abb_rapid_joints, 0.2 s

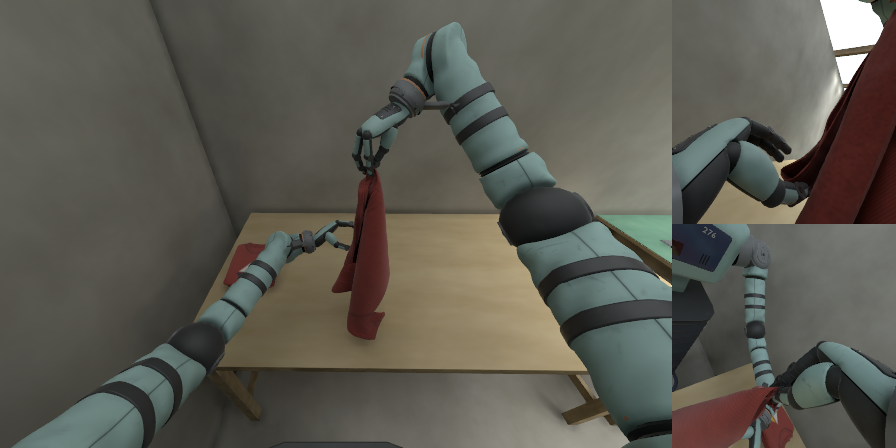R joints 89 29 -24 58 159 -141 2, 493 -64 502, -4 10 -99, -37 92 11, 0, tips 10 37 104, 18 39 104, 3 42 106. L joints 48 9 -19 53 135 -63 -9, 558 -54 267, -33 -92 -20, -84 39 -39, 38, tips 13 -14 104, 18 -64 105, 3 -65 105. Torso joints 338. Base. Head 0 36. Camera 101 0 683, 78 0 -62, 0 -100 0
T_ROB_R: MoveAbsJ [88.7,29.4,-24.4,58.3,159.5,-141.4,1.8], vmax, fine, tool0;
T_ROB_R: g_MoveTo 0.0;
T_ROB_R: Set_thumb [10.0,36.7,104.4];
T_ROB_R: Set_index [17.8,39.1,104.4];
T_ROB_R: Set_middle [2.7,42.3,106.0];
T_ROB_L: MoveAbsJ [48.0,9.5,-18.9,53.0,134.8,-63.1,-8.7], vmax, fine, tool0;
T_ROB_L: g_MoveTo 37.7;
T_ROB_L: Set_thumb [12.9,-14.2,104.4];
T_ROB_L: Set_index [17.9,-64.4,105.1];
T_ROB_L: Set_middle [3.2,-64.6,105.4];
Set_torso [338.3];
Set_base [0.0,0.0,0.0];
Set_head [0.0,35.9];

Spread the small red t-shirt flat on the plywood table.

T_ROB_R: MoveAbsJ [88.7,29.4,-24.4,58.2,159.5,-141.4,1.8], vmax, fine, tool0;
T_ROB_R: Set_thumb [18.2,71.2,83.3];
T_ROB_R: Set_index [14.8,17.1,91.4];
T_ROB_R: Set_middle [4.0,29.2,98.2];
T_ROB_L: MoveAbsJ [47.8,8.8,-19.1,53.2,134.2,-62.3,-9.0], vmax, fine, tool0;
T_ROB_L: g_MoveTo 38.2;
T_ROB_L: Set_thumb [13.1,-13.6,104.2];
T_ROB_L: Set_index [17.9,-64.3,104.9];
T_ROB_L: Set_middle [3.2,-64.9,105.9];
Set_base [-0.1,0.2,0.0];
